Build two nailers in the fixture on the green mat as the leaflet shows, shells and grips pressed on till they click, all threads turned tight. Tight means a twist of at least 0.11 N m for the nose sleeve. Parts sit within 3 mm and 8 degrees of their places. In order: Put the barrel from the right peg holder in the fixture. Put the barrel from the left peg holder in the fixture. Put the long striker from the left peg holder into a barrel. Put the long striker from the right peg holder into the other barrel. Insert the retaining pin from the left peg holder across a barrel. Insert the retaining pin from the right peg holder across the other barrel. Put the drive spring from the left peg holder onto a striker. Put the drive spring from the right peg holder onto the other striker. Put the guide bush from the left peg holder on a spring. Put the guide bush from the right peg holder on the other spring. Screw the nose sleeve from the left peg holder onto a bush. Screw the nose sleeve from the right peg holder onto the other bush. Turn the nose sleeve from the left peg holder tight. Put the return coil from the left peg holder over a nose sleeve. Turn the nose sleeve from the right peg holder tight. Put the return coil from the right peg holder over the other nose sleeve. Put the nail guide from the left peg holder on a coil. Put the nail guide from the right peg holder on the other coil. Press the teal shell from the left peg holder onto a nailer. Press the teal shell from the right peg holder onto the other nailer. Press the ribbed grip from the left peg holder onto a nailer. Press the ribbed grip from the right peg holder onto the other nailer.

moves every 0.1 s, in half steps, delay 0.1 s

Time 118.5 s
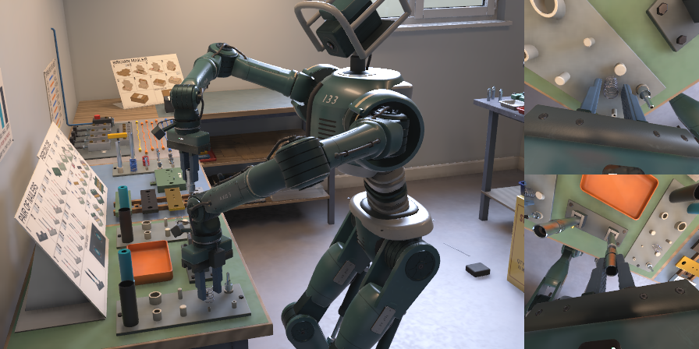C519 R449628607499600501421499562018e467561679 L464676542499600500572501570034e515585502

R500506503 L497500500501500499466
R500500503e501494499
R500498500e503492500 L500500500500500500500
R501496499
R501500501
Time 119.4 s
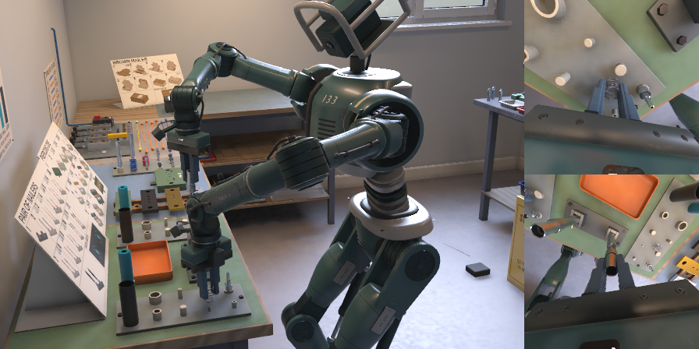C519 R449628607499600502421499562018e467561678 L464676542499600500572500570021e516585502

hold
hold
R500506500
R500514500
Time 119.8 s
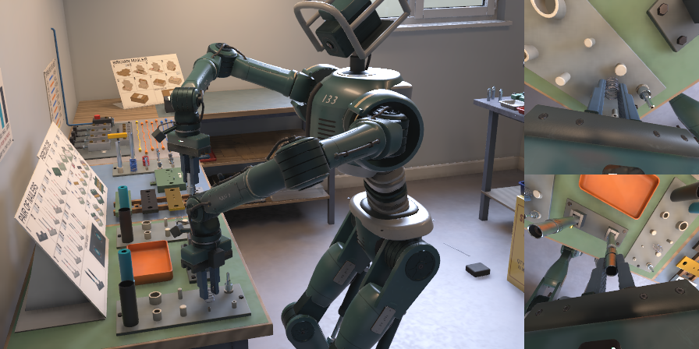C519 R449629607499600502421499562018e467561679 L464676542499600500572500570021e516585502

R500518500
R500516500
R500512500
R500510500
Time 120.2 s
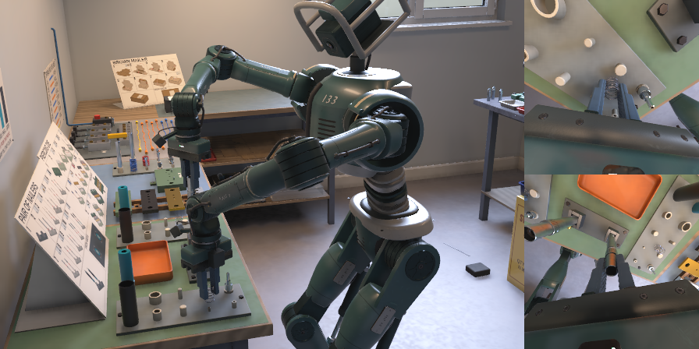C519 R449633607499600502422499562018e466563678 L464676542499600500572500570021e516585502

R500508500
hold
hold
R500504500500548500500
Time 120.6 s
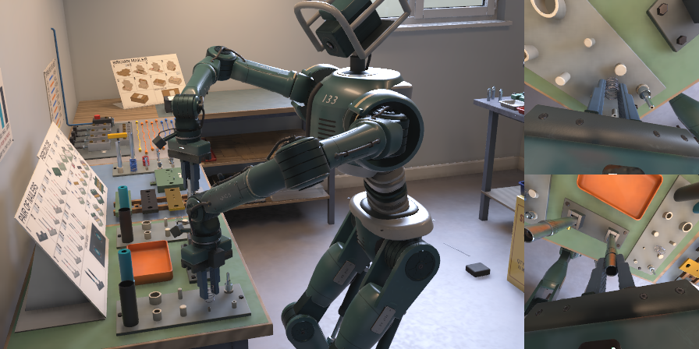C519 R449634607499600502421499562018e466564678 L464676542499600500572500570021e516585502

R500504500500596500500e505482494
R500504500500614500500
R500504500500618500500
R500504500500616500500e508478491
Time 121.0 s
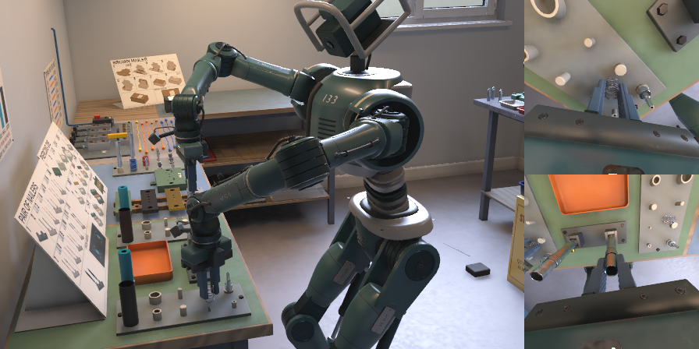C519 R449634607500600502477498597018e467561677 L464676542499600500572500570021e515585502

R500504500500616500500
R501504499500618500500
R500504500500618500500e511476488
R500504500499618499500
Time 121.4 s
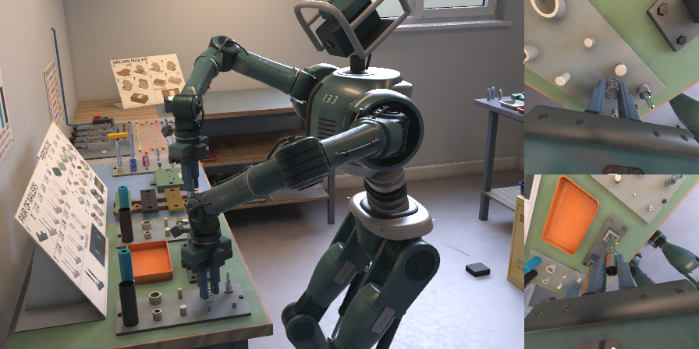C519 R449634607500600502559499581018e468556675 L464676542499600500572500570021e515585502

R500504500499616499500
R501504499500616500500e515472484
R501504499500618500500
R500504500500618500500e508486491
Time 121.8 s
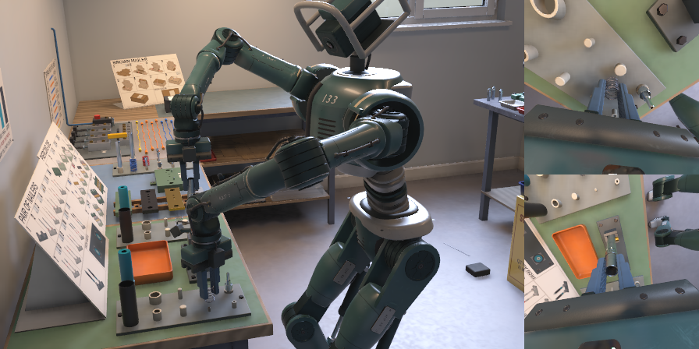C519 R449634607500600501600500506018e471551672 L464676542499600500572500570021e515585502

R500504500499616499500e501496499
R500504500499616499500e500500500
R501504499500616500500e500502500
R501504499500616500500e500500500
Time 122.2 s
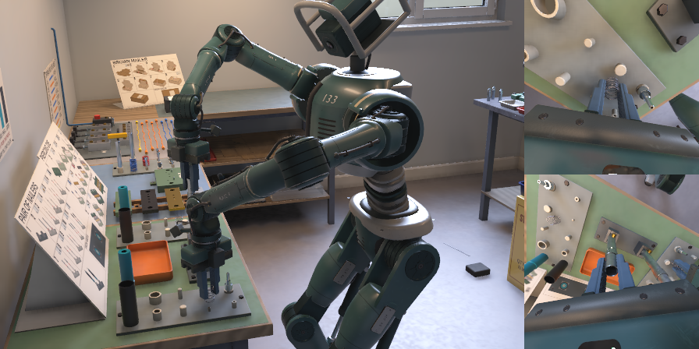C519 R449634607500600501569501428018e472548671 L464676542499600500572500570021e515585502

R500504500499616499500e497502503
R501504501499616499500e499502501
R501504499500616500500e500500500
R501504499500618500500e499502501
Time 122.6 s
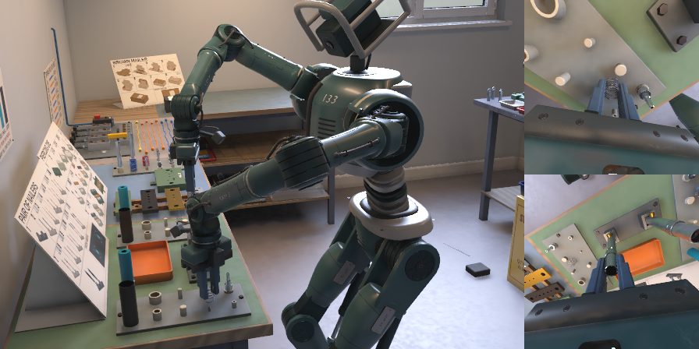C519 R449634607500600501490501400018e472548671 L464676542499600500572500570021e515585502

R500504500500618500500e499504501
R500504500499618499500e499504504
R500504500499618499500
R501504501500616500500
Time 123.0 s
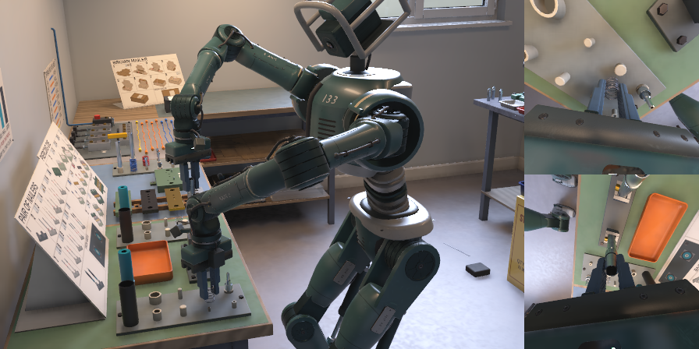C519 R449634607500600501417501444018e472548671 L464676542499600500572500570021e515585502

R501504501500608500500
R500504500500568500500
R500504500500526500500
R500504500500506500500
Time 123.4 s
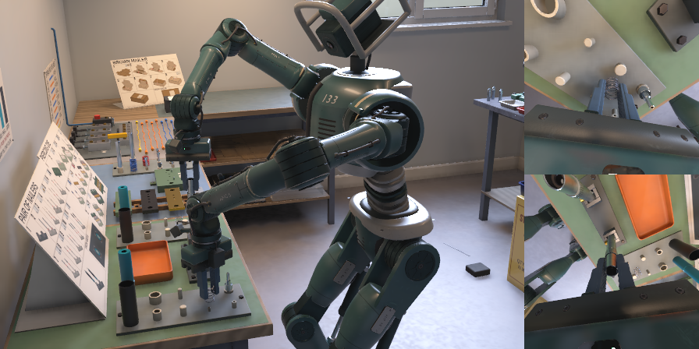C519 R449634607500600501400500503018e475544667 L464676542499600500572500570021e515585502

hold
hold
R500500500
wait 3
R500502500500454500510
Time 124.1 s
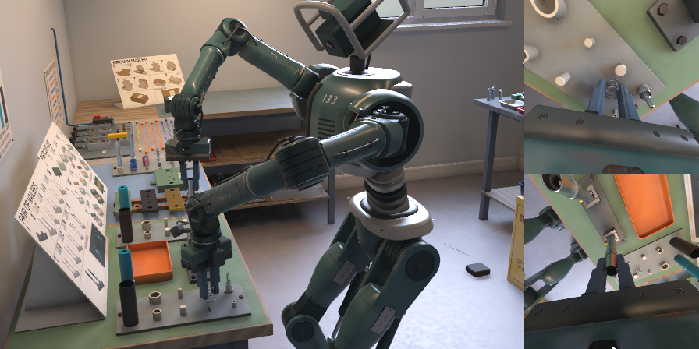C519 R449634607500600501400500504018e475544667 L464676542499600500572500570021e515585502

R500504500500410500508
R500504500500394500500
R500500497500392500500
R500500497500392500500
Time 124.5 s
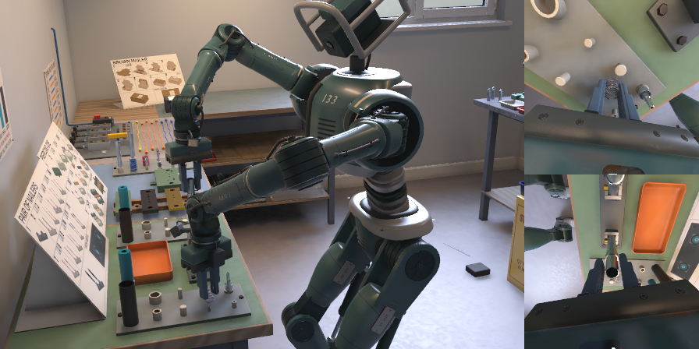C519 R449634607500600501417500444026e473548670 L464676542499600500572500570021e515585502

R500500500500392500500
R500500500500392500500
R500500500500392500500
R500500500500392500500e492518509
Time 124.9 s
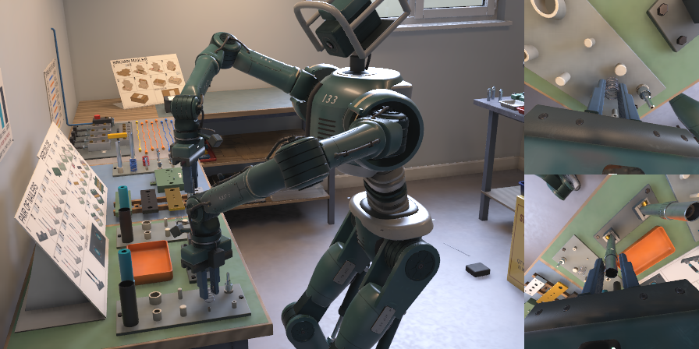C519 R449634607500600501484501401026e470554674 L464676542499600500572500570021e515585502

R501500499500392500500
R501500499500390500500
R500500500500390500500
R500500500500392500500
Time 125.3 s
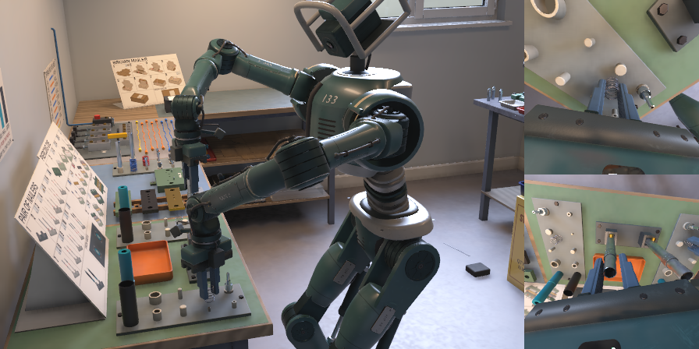C519 R449634607500600501561501421026e468558676 L464676542499600500572500570021e516585502

R500500500500392500500
R500500500500392500500e496514504
R500502500500392500500
R500500500500392500500
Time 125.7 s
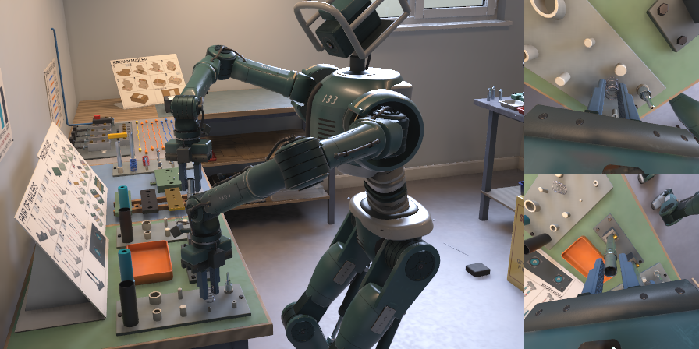C519 R449634607500600501599500489026e466563678 L464676542499600500572500570021e515585502

R500500500500392500500
R500500500500392500500
R500500500500392500500e497508500
R500500500500392500500
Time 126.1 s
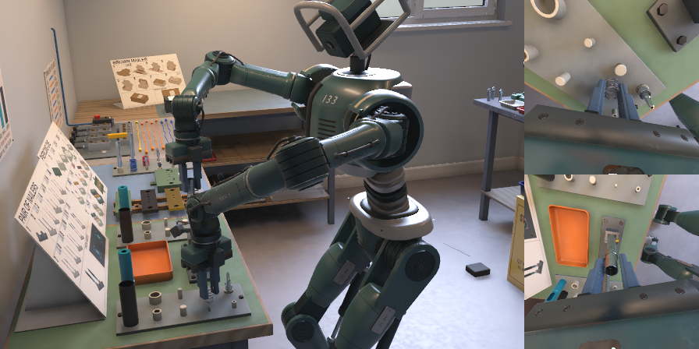C519 R449634607500600501576500565026e465567679 L464676542499600500572500570021e516585502

R500500500501392501500
R500502500503390500500
R500500500501392499500
R499500501500392500500
